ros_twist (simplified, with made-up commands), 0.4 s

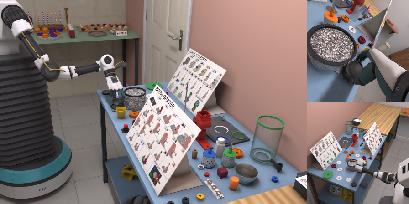R 434 -574 55, 0 0 -100, 0 -100 0, 59, tips 15 9 124, 24 83 126, 6 83 125, -10 43 56, -22 41 51. Base. Camera -221 -1973 822, 48 75 -45, 85 -52 4

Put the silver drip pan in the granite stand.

twist: {linear: {x: -0.002, y: 0.004, z: -0.012}, angular: {x: 0.00, y: 0.00, z: 0.00}}
gripper: {position: 0.044}
thumb: {thumb_x: 0.000, thumb_y: 0.000, thumb_z: 0.000}
index: {index_x: 0.000, index_y: 0.000, index_z: 0.000}
middle: {middle_x: 0.000, middle_y: 0.000, middle_z: 0.000}
ring: {ring_x: 0.000, ring_y: 0.000, ring_z: 0.000}
little: {little_x: 0.000, little_y: 0.000, little_z: 0.000}
cmd_vel: {linear: {x: 0.000, y: 0.000}, angular: {z: 0.000}}
